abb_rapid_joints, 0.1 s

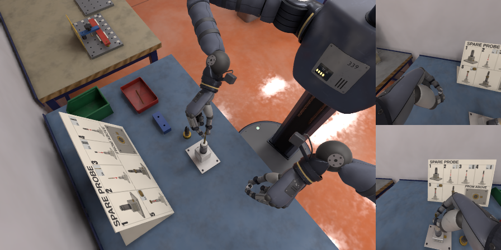R joints 96 66 -107 130 41 -46 114, 507 -151 1031, 16 60 -79, 97 -26 0, 0, tips 15 39 124, 16 56 125, 7 44 70, -9 40 63, -21 39 57. L joints 80 45 -82 126 -142 73 -59, 535 67 1054, 24 -56 -79, -92 -40 0, 2, tips 15 -35 124, 16 -58 125, 7 -45 63, -10 -43 56, -22 -42 51. Torso joints 718. Base. Camera 768 80 1723, -30 -37 -88, -76 65 -1
T_ROB_R: MoveAbsJ [96.4,65.8,-106.6,130.2,41.2,-46.2,114.4], vmax, fine, tool0;
T_ROB_R: g_MoveTo 0.0;
T_ROB_R: Set_thumb [15.2,38.8,124.3];
T_ROB_R: Set_index [16.1,55.9,125.4];
T_ROB_R: Set_middle [6.5,43.7,70.1];
T_ROB_R: Set_ring [-9.5,40.1,62.8];
T_ROB_R: Set_little [-21.3,39.2,56.7];
T_ROB_L: MoveAbsJ [79.5,45.4,-82.1,125.8,-142.2,73.3,-58.6], vmax, fine, tool0;
T_ROB_L: g_MoveTo 2.1;
T_ROB_L: Set_thumb [15.3,-34.6,124.4];
T_ROB_L: Set_index [16.0,-58.2,125.5];
T_ROB_L: Set_middle [6.5,-45.1,63.1];
T_ROB_L: Set_ring [-10.1,-43.1,55.7];
T_ROB_L: Set_little [-21.9,-41.6,51.2];
Set_torso [718.5];
Set_base [0.0,0.0,0.0];

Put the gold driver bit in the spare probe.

T_ROB_R: MoveAbsJ [96.1,65.8,-106.6,130.1,40.8,-46.1,114.6], vmax, fine, tool0;
T_ROB_R: Set_thumb [15.1,41.3,123.8];
T_ROB_R: Set_index [16.8,53.8,125.2];
T_ROB_R: Set_middle [6.5,43.6,70.7];
T_ROB_R: Set_ring [-9.5,40.2,62.7];
T_ROB_R: Set_little [-21.1,39.2,56.6];
T_ROB_L: g_MoveTo 0.0;
T_ROB_L: Set_thumb [16.7,-46.5,120.2];
T_ROB_L: Set_index [17.8,-48.0,121.4];
T_ROB_L: Set_middle [6.5,-45.2,63.1];
T_ROB_L: Set_ring [-10.2,-43.4,55.4];
T_ROB_L: Set_little [-21.3,-40.9,51.5];
Set_base [0.1,0.0,0.0];
